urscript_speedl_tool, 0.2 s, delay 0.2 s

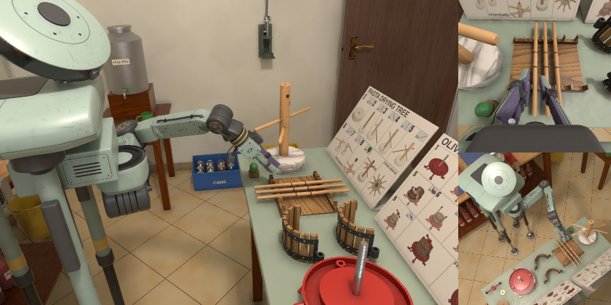R 116 552 974, 66 74 6, 9 0 -100, 18. Base. Camera 648, -2 45 89, 100 5 0

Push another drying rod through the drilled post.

speedl(in_tool([-0.006, 0.000, 0.024, 0.00, 0.00, 0.00]), a=5)
rq_move(217)
set_base([0.000, 0.000, 0.00])
